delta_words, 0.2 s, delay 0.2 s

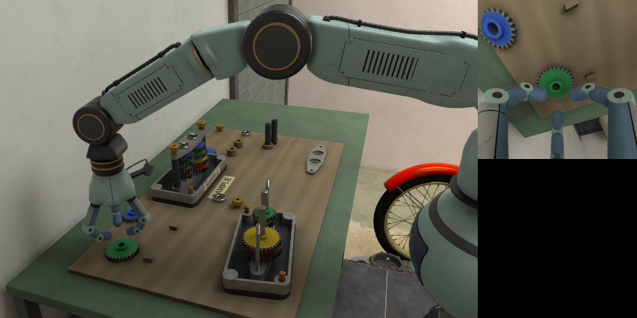R -253 528 706, 0 100 0, 31 0 -95, 35, tips 0 -25 132, 22 13 132, -22 13 133. Base. Camera 1353, 0 45 89, 100 1 0

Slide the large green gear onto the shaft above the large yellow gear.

R left 1 down 37 away 2 tipaway 0 open 1t500500500i500500500m500500500 B500500500
